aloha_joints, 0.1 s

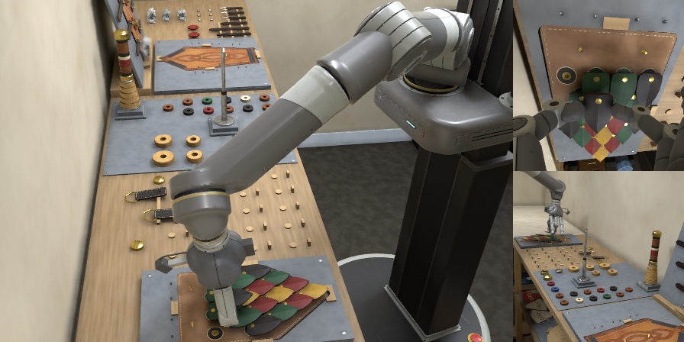R joints -42 67 -32 63 7 84 89, 649 276 57, -18 -9 -98, -22 -97 13, 34, tips 0 -30 158, 30 115 164, 0 27 160, -30 115 164. Torso joints 830. Base. Camera 864 953 861, -30 -75 -59, -93 36 2
[-0.725, 1.161, -0.564, 1.095, 0.115, 1.461, 1.550, 0.22, 0.000, -0.030, 0.158, 0.030, 0.115, 0.164, 0.000, 0.027, 0.160, -0.030, 0.115, 0.164, 0.830, 0.000, 0.000, 0.000]

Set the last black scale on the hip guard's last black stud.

[-0.698, 1.259, -0.561, 0.880, 0.077, 1.576, 1.579, 0.20, 0.000, -0.029, 0.157, 0.030, 0.116, 0.164, 0.000, 0.025, 0.160, -0.030, 0.115, 0.164, 0.830, 0.000, 0.000, 0.000]
